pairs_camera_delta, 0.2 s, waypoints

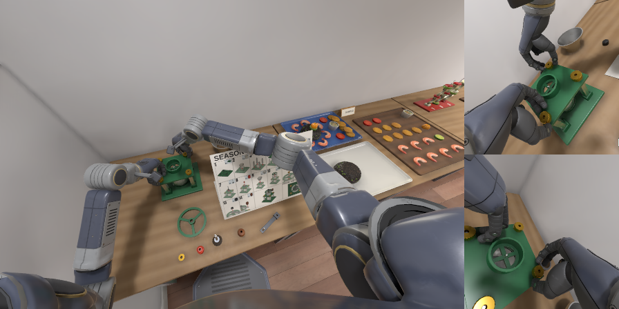R -215 -5 705, 1 61 79, -81 -46 37, 31, tips 15 24 124, 24 69 126, 7 70 125, -10 41 64, -22 39 59. L -293 95 625, 1 62 79, -6 79 -62, 30, tips 15 -24 124, 24 -69 125, 6 -69 125, -10 -40 64, -21 -39 58. Base. Camera 691, 0 -62 -79

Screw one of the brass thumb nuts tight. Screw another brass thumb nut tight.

R: position x=+0 y=-1 z=+0 rotation rx=-0.5 ry=-11.7 rz=-15.0 grip=-1 thumb thumb_x=+0 thumb_y=+0 thumb_z=+0 index index_x=+0 index_y=+0 index_z=+0 middle middle_x=+0 middle_y=+1 middle_z=+0 ring ring_x=+0 ring_y=+0 ring_z=+1 little little_x=+1 little_y=+0 little_z=+1 | L: position x=-1 y=+0 z=+1 rotation rx=+0.0 ry=-12.1 rz=-14.7 grip=+1 thumb thumb_x=+0 thumb_y=+0 thumb_z=+0 index index_x=+0 index_y=+0 index_z=+0 middle middle_x=+0 middle_y=+0 middle_z=+0 ring ring_x=+0 ring_y=+0 ring_z=+1 little little_x=+0 little_y=+0 little_z=+0 | base forward=+0 left=+0 turn_left=+0.0
